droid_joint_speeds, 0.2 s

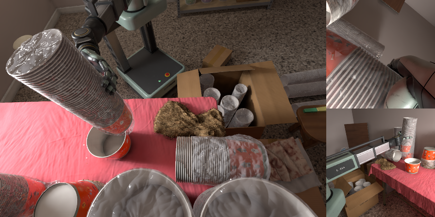R joints 47 99 110 110 -93 30 13, 673 -549 1103, 59 -81 3, 80 58 15, 96, tips 16 -16 121, 22 115 117, 5 115 120, -12 115 117. Torso joints 488. Camera 1032 -534 1450, -43 23 -87, 66 74 -13

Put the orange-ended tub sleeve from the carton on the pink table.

[0.20, 0.03, 0.041, 0.040, -0.39, 0.21, 0.08, 0.00, 0.000, 0.000, 0.000, 0.000, 0.000, 0.000, 0.000, 0.000, 0.000, 0.000, 0.000, 0.000, 0.000]
